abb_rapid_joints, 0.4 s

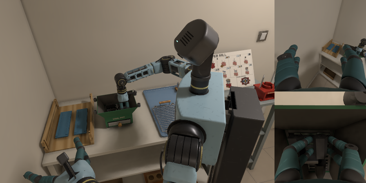R joints 73 56 -86 91 -100 81 95, 501 -298 111, -1 -1 -100, -50 86 -1, 37, tips 19 -27 131, 19 27 131, -19 27 131, -19 -27 131. L joints -1 42 68 132 -80 89 -97, 368 393 490, 88 -43 -21, -43 -90 7, 112, tips 19 66 131, 19 -66 131, -19 -66 131, -19 66 131. Torso joints 799. Base. Camera 52 622 897, 30 -79 -54, -95 -32 -6
T_ROB_R: MoveAbsJ [73.1,55.6,-85.8,90.6,-100.1,80.9,95.2], vmax, fine, tool0;
T_ROB_R: g_MoveTo 37.3;
T_ROB_R: Set_thumb [18.7,-26.7,130.7];
T_ROB_R: Set_index [18.6,26.8,130.9];
T_ROB_R: Set_middle [-18.6,26.6,130.7];
T_ROB_R: Set_ring [-18.6,-26.6,131.1];
T_ROB_L: MoveAbsJ [-0.8,41.7,68.4,131.7,-80.2,88.9,-97.5], vmax, fine, tool0;
T_ROB_L: g_MoveTo 111.7;
T_ROB_L: Set_thumb [18.6,66.1,131.0];
T_ROB_L: Set_index [18.6,-66.1,131.0];
T_ROB_L: Set_middle [-18.6,-66.1,131.0];
T_ROB_L: Set_ring [-18.6,66.2,131.0];
Set_torso [799.4];
Set_base [0.0,0.0,0.0];

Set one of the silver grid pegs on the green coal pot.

T_ROB_R: MoveAbsJ [75.0,56.5,-84.7,92.0,-98.9,83.6,95.4], vmax, fine, tool0;
T_ROB_R: g_MoveTo 39.3;
T_ROB_R: Set_thumb [18.7,-27.8,130.7];
T_ROB_R: Set_index [18.6,27.7,130.9];
T_ROB_R: Set_middle [-18.6,27.5,130.7];
T_ROB_R: Set_ring [-18.6,-27.6,131.1];
